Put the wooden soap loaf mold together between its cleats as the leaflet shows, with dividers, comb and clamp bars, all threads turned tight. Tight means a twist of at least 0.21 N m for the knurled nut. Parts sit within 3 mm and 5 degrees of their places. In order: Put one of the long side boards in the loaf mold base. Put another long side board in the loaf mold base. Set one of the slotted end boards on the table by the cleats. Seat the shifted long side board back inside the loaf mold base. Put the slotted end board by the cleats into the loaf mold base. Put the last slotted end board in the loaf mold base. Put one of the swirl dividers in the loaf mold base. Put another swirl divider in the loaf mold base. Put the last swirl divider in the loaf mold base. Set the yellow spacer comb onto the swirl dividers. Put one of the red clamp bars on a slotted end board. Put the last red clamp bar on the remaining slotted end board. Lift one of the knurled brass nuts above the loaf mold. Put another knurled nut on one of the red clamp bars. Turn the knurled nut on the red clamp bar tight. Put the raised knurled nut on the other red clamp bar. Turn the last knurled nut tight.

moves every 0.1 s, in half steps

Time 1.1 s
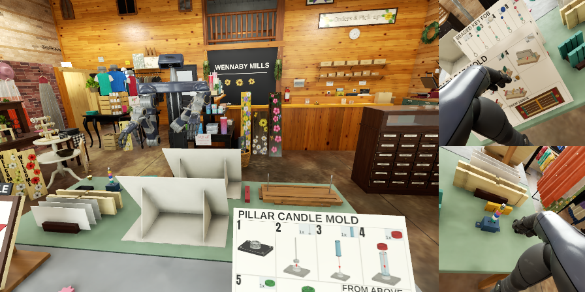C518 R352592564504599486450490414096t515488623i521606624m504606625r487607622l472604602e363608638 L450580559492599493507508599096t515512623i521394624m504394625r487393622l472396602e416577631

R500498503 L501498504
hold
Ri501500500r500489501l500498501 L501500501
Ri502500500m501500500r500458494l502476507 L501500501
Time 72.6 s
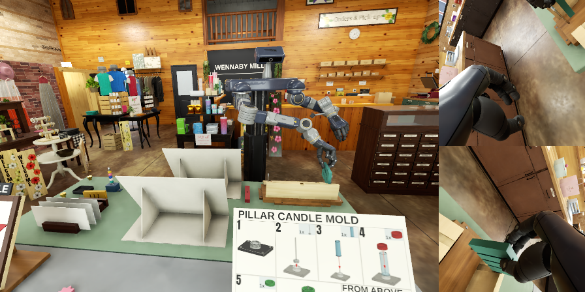C518 R631608490493591459599502487010t516532624i524558625m506556625r489543556l478542551e532542516 L674587542534594500499500600024t515473624i524434625m506434625r490460566l479461560e702560629

R499494501
R499490501
R497490503
R497490503
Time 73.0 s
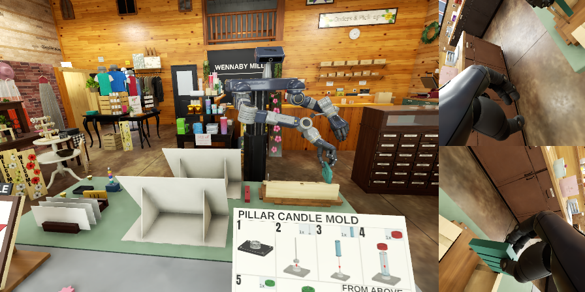C518 R631607490493591459599502487010t516532624i524558625m506556625r489543556l478542551e532541516 L674587542534594500499500600024t515473624i524434625m506434625r490460566l479461560e702560629

Rt498508498
hold
hold
hold
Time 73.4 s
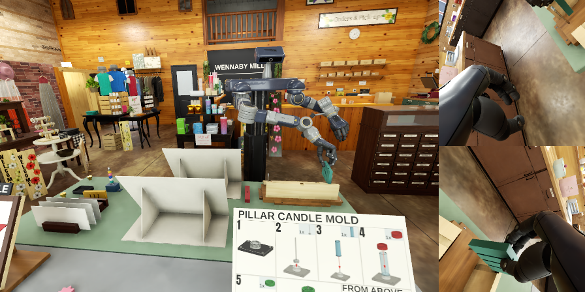C518 R631606490493591459599502487010t515532625i524558625m506556625r489543556l478542551e532541516 L674587542534594500499500600024t515473624i524434625m506434625r490460566l479461560e702560629

hold
hold
R497500503
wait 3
R497496503494500503500e510490499
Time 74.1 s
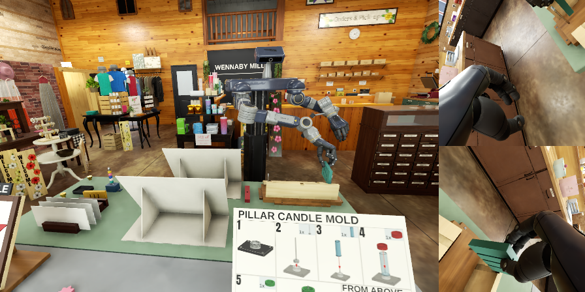C518 R631606490493591459599502487010t515532625i524558625m506556625r489543556l478542551e532541516 L674587542534594500499500600024t515473624i524434625m506434625r490460566l479461560e702560629

R498496504486498505500
R501496507483496508500
R501498507483496508500
R498498504487498507500
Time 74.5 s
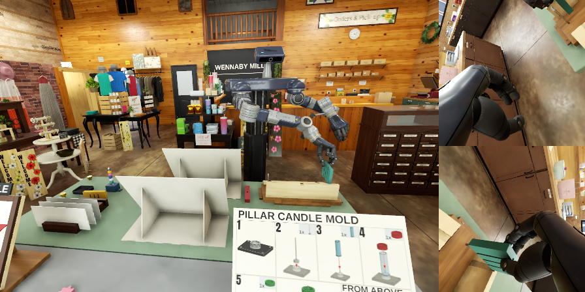C518 R631606490490585449599505489010t515532625i524558625m506556625r489543556l478542551e535539516 L674587542534594500499500600024t515473624i524434625m506434625r490460566l479461560e701560629

R497500503494500503500
R499502501497500500500
R499504501
R496506501
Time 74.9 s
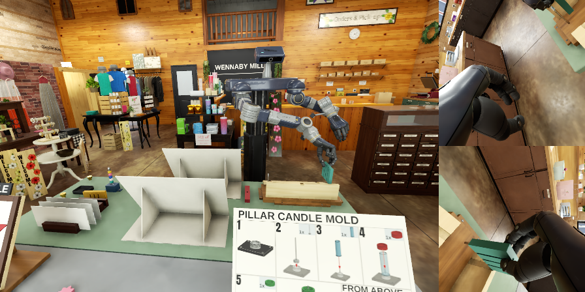C518 R631606490489583446599506489010t515532625i524558625m506556625r489543556l478542551e536540516 L674587542534594500499500600024t515473624i524434625m506434625r490460566l479461560e702560629

R497508503
R497508503
R499506501
hold
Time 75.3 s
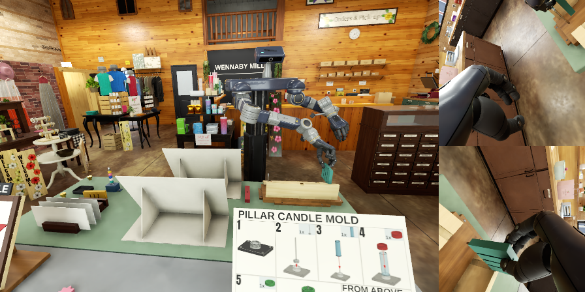C518 R631608490489584446599506489010t515532625i524558625m506556625r489543556l478542551e536541516 L674587542534594500499500600024t515473624i524434625m506434625r490460566l479461560e702560629

R497500503
hold
hold
R497506500
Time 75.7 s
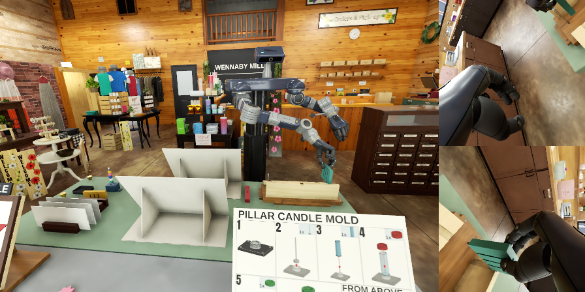C518 R631609490489584446599506489010t515532625i524558625m506556625r489543556l478542551e536542516 L674587542534594500499500600024t515473624i524434625m506434625r490460566l479461560e702560629

R499518501
R497528503497500500500
R497534503e506518503
R497538503
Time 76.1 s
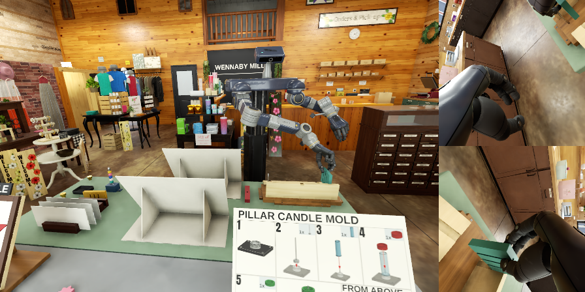C518 R631616490489583445599506489010t515532625i524558625m506556625r489543556l478542551e536545517 L674587542534594500499500600024t515473624i524434625m506434625r490460566l479461560e702560629

R497540503
R497538503
R496536501
R497530503
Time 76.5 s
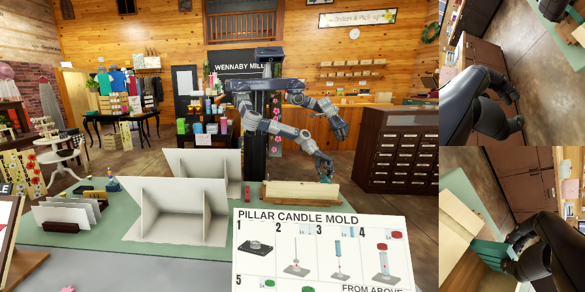C518 R631624491489583445599506489010t515532625i524558625m506556625r489543556l478542551e537551518 L674587542534594500499500600024t515473624i524434625m506434625r490460566l479461560e702560629

R499522501
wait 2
R496500501
hold
R497498500
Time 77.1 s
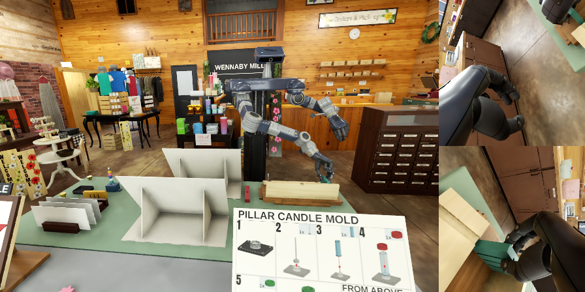C518 R631626491489583445599506489010t515532625i524558625m506556625r489543556l478542551e537553519 L674587542534594500499500600024t515473624i524434625m506434625r490460566l479461560e702560629

R499488501
R499474501e499482496
R499456501e499470493
R497448503e495462491
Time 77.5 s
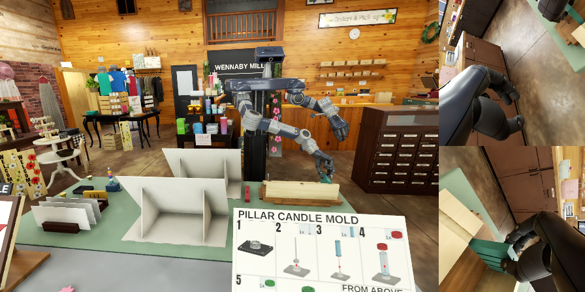C518 R631621491489583445599506489010t515532625i524558625m506556625r489543556l478542551e537549518 L674587542534594500499500600024t515473624i524434625m506434625r490460566l479461560e701560629

R496442501
R497440500
R499440501
R499442501
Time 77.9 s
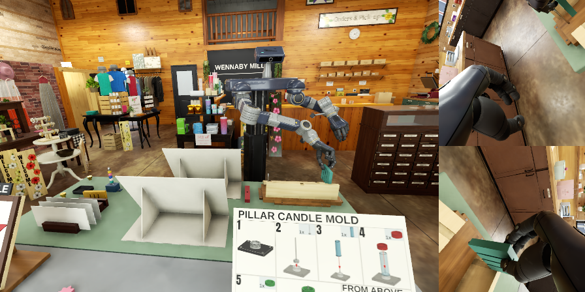C518 R631609490489583445599506489010t515532625i524558625m506556625r489543556l478542551e535542516 L674587542534594500499500600024t515473624i524434625m506434625r490460566l479461560e701560629

R494442497t500508498e496460496
R488444487
R474450466
R461462446
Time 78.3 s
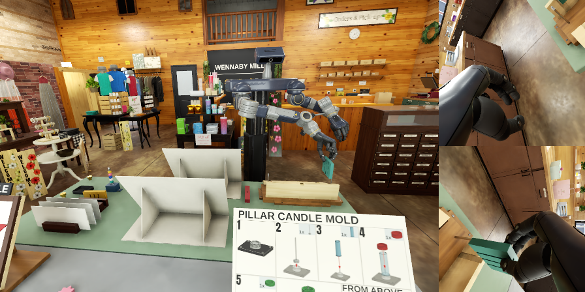C518 R629597487489583445599506489010t515532625i524558625m506556625r489543556l478542551e532534516 L674587542534594500499500600024t515473624i524434625m506434625r490460566l479461560e702561629

R451480429
R445500420e462496503
R445524420e470510503
R446546424e480526502
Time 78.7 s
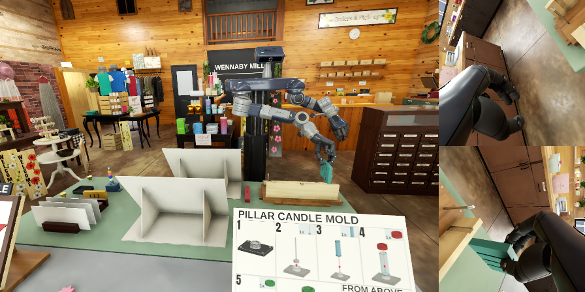C518 R618597470489583445599506489010t515532625i524558625m506556625r489543556l478542551e524533516 L674587542534594500499500600024t515473624i524434625m506434625r490460566l479461560e701560629

R452564433e489538502
R457570439e496544504
R465574450e504546504
R472576463e508546506
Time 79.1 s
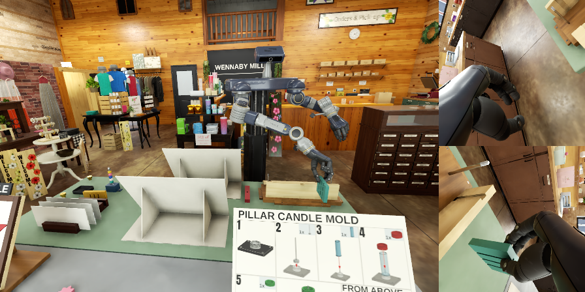C518 R609612456489583446599506489010t515532625i524558625m506556625r489543556l478542551e522542517 L674587542534594500499500600024t515473624i524434625m506434625r490460566l479461560e701560629

R482570481
R490562493
R496550498
R499536501
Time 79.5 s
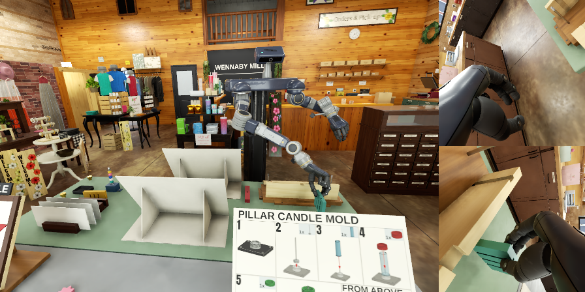C518 R606627452489583445599506489010t515532625i524558625m506556625r489543556l478542551e525551518 L674587542534594500499500600024t515473624i524434625m506434625r490460566l479461560e702560629

R498518504
hold
hold
hold
hold
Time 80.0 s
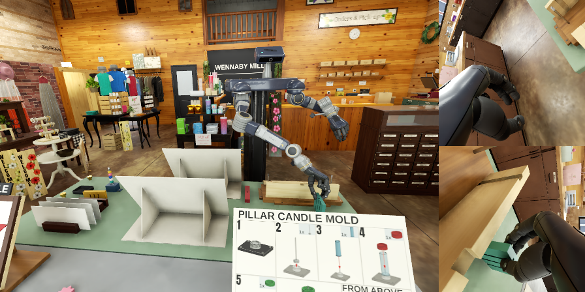C518 R606629452489583445599506489010t515532625i524558625m506556625r489543556l478542551e525553519 L674587542534594500499500600024t515473624i524434625m506434625r490460566l479461560e702560629

hold
R499496501
hold
R500496503
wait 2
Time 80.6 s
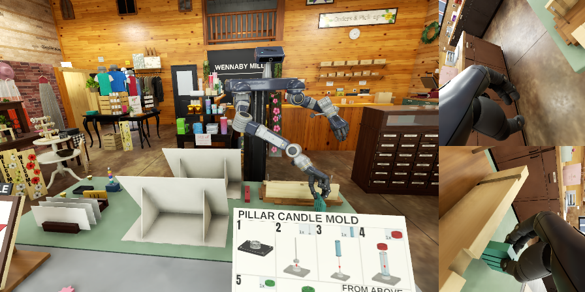C518 R607629452489583445599506489010t515532625i524558625m506556625r489543556l478542551e525552519 L674587542534594500499500600024t515473624i524434625m506434625r490460566l479461560e702560629

R498502504497500500500
R498506504
R498510504496500501500
R497510503
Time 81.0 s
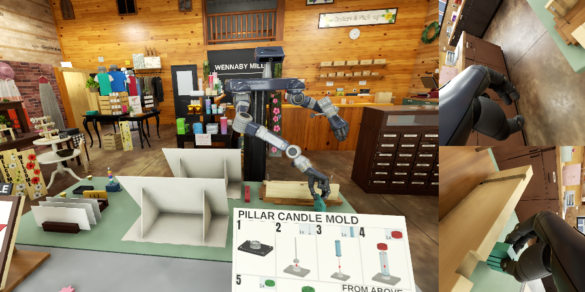C518 R607631453488582443599506489010t515532625i524558625m506556625r489543556l478542551e526553519 L674587542534594500499500600024t515473624i524434625m506434625r490460566l479461560e702560629

R498508504499500501500
R497504503
hold
hold
hold
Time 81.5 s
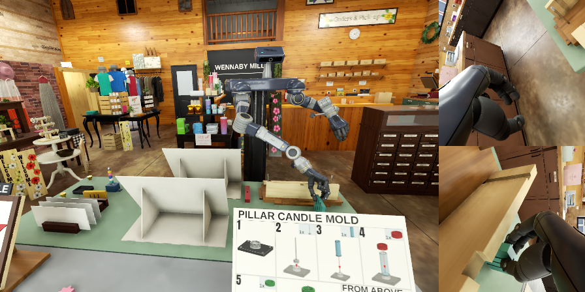C518 R606632452488581443599507489010t515532625i524558625m506556626r489543556l478542551e526554519 L674587542534594500499500600024t515473624i524434625m506434625r490460566l479461560e702560629

Rt500504499i500499500m500497499
Rt500501500i500499500m500499500
Rt500498500i500502500m500502500
Rt500497500i500503500m500503500
Rt500496500i500505500m500504500
Rt500495500i500507500m500508500r500499502l500499501
Rt500498500r500499504l500500503
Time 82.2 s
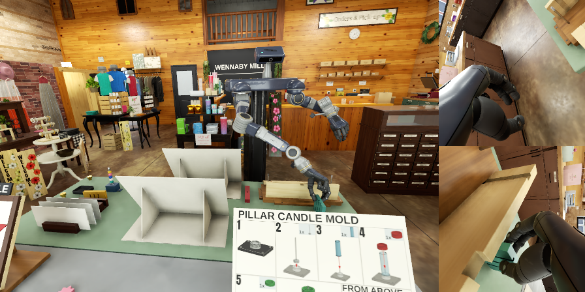C518 R606632452488581443599507489019t515527625i524563625m506561626r489542557l478542551e526554519 L674587542534594500499500600024t515473624i524434625m506434625r490460566l479461560e702560629

Rl500499503
Rm500502500r500499506l501498506
hold
R498490504r500499505l500500503e503490497 L490504498
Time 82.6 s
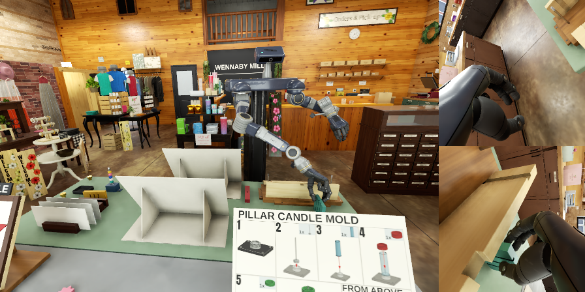C518 R606632452488581443599507489024t515527625i524566625m506566626r490541563l478539557e526554519 L674587542534594500499500600024t515473624i524434625m506434625r490460566l479461560e702560629

R498472504r500500502l500500502e497480494 L475514493496502501500
R493450504r500500502e482472495 L455526487492504500500t500509500i500490500m500490500
R486434508502502496500e470468495 L439538481487506501500t500517500i500482500m500482500
R475426515503502492500t500498500i499502500m500502500e449460501 L427544474486508502500t500525500i500475500m500475500
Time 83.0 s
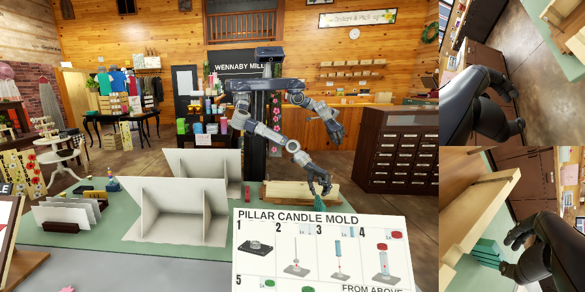C518 R605622453489582443599506488024t515527625i524566625m506566626r490541566l478539559e522548518 L666593539533594494502506600039t515480624i524426625m506426625r490460566l479461560e699566625

R457424524506502486500l501500501e430464507 L422548474484508504500t500527500i500474500m500473500
R444424530509502481500e411468519 L420550473483508508500t500518500i500480500m500480500
R435426536512504478500e407474529 L420550473483508511500t500512500
R433430537512502475500e409486537 L422550474482508513500
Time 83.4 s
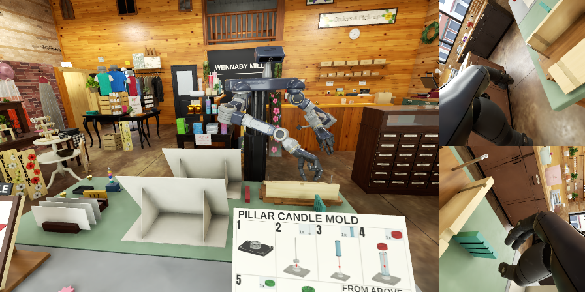C518 R595606459499586449599493486028t515525625i523568625m506568626r490541566l479539560e503541522 L648604532528594481507518598093t515506624i524397625m506398625r490460566l479461560e692577620

R436432534515500472500 L425550474484508515500
R439436532520500471500 L426550473485508516500t500501500
R445442529522500471500 L426550473487508518500
R448444526524500473500 L426550473489508518500
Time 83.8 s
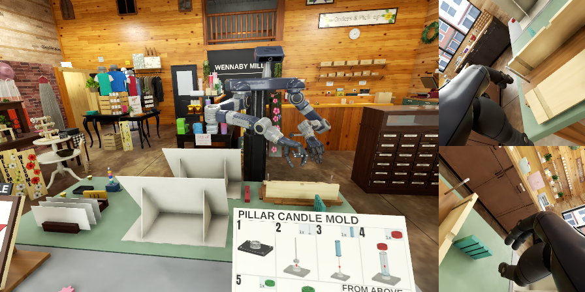C518 R582592466517590460595475484028t515525625i523568625m506568626r490541566l479539560e485544533 L631616525515594469510530595096t515509624i524397625m506398625r490460566l479461560e683587620

R449446525525500477500 L426550470492510518500
R451444526529500481500e469506531 L428548472496508517500
R451444526530502486500e474490524 L432546473498506515500
R455448522529502490500e481480515 L440540476498506513500
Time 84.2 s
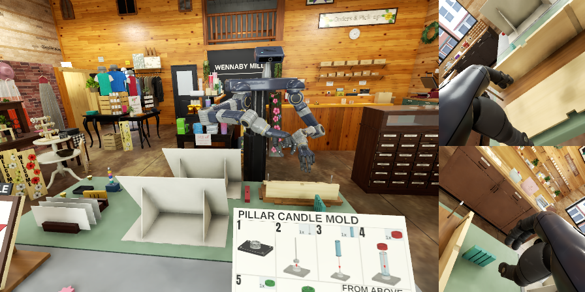C518 R571580472530593479591465477028t515525625i523568625m506568626r490541566l479539560e477546542 L614627518501594466512534593096t515509624i524397625m506398625r490460566l479461560e673595616

R464458520523500495500e488480508 L454530483498506510500
R478472515514500498500 L474518489498502507500
R493486507 L492508497
R500496503503500500500
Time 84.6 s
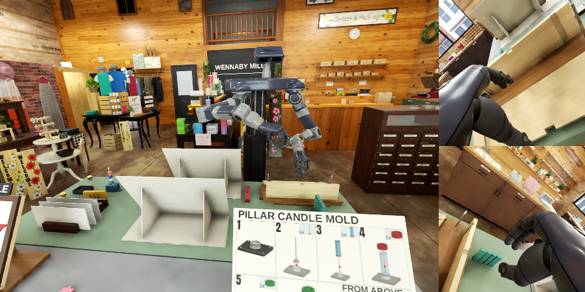C518 R566574475533594489590465472028t515525625i523568625m506568626r490541566l479539560e475543543 L607631515496594465512535593096t515509624i524397625m506398625r490460566l479461560e667598614

hold
hold
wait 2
R503500503
hold
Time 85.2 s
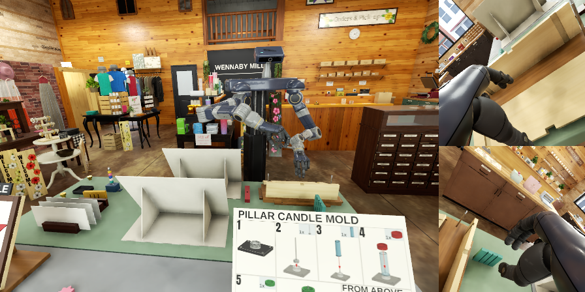C518 R566574475533594490590466472028t515525625i523568625m506568626r490541566l479539560e475543543 L607631515496594465512535593096t515509624i524397625m506398625r490460566l479461560e667598615

hold
hold
L500506500
L499514496
L499522493
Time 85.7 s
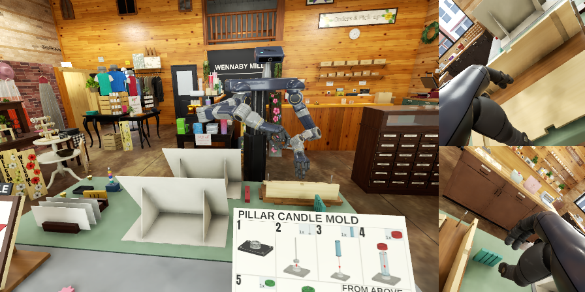C518 R566574475533594490590466472028t515525625i523568625m506568626r490541566l479539560e475543543 L607632515496594465512535593096t515509624i524397625m506398625r490460566l479461560e667598614

L499526490
L500526492
L500522494
L499518496e500498492
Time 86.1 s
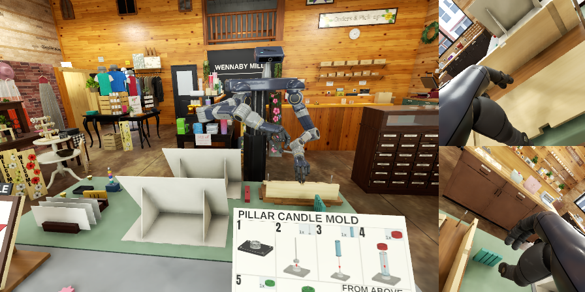C518 R566574475533594490590466472028t515525625i523568625m506568626r490541566l479539560e475543543 L607639512496594465512535593096t515509624i524397625m506398625r490460566l479461560e664600614

L500516497e500498492
L503512497e497500497
L501508499t500496500i500503500m500505500e496502498
L500504503t500495500e499502501
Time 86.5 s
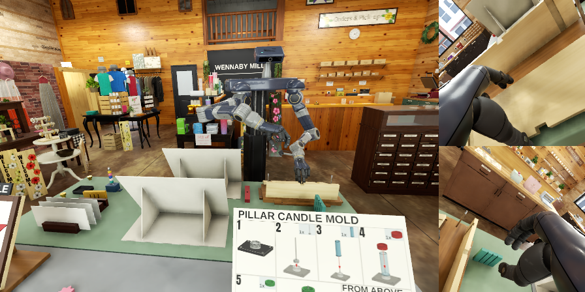C518 R566574475533594490590466472028t515525625i523568625m506568626r490541566l479539560e475543543 L607642511496594465512535593096t515509624i524398626m506398625r490460566l479461560e664599613

L501504507i500503499m500505500e500500503
Lt501500500i500504499m500505500e500500503
Li500505500m500505500
L501500501i500506500m500505500
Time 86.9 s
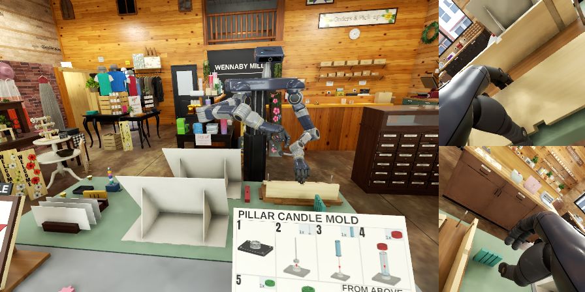C518 R566574475533594490590466472028t515525625i523568625m506568626r490541566l479539560e475543543 L607642511496594465512535593088t515507624i524404625m506405625r490460566l479461560e664599614

Lt500501500i500507500m500500501
Li500506500m500498500
Lt500497501i500501500m500501500
Lt501485503i500505501m500507500r500500498l500499498
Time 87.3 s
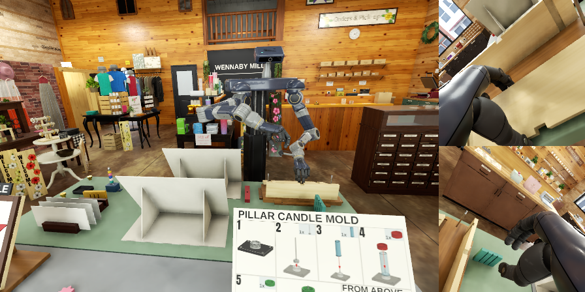C518 R566574475533594490590466472028t515525625i523568625m506568626r490541566l479539560e475543543 L607642511496594465512535593086t514509624i524409625m506405625r490460566l479461560e664599613

L500500500t501474503i499511501m500513499r500500497l501500497
L500500497t502466501i499516500m500515498
L500500497499502501500r500500497l501499497
Lt502466501m500512499r500500497l501500497
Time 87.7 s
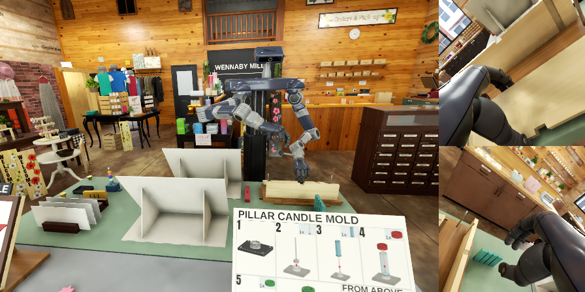C518 R566574476533594490590466472028t515525625i523568625m506568626r490541566l479539560e475543543 L606642512495594466512535593081t514507624i523411625m506411625r490460563l479461557e664599613

hold
Lr500500497l500500498
Ll500500498
hold
Lr500499497l500499498
hold
L500498497
